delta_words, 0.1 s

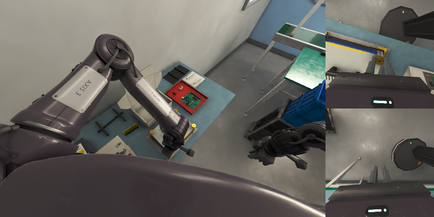R 436 610 113, -1 100 0, -63 -1 -77, 12. L 40 662 144, 0 100 0, -56 0 -83, 23. Base. Head 10 58. Camera 742, 0 85 53, 100 0 0

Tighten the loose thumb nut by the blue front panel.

R right 0 tipaway 0 L up 1 away 1 cw 26 close 10 B500500500 E500500
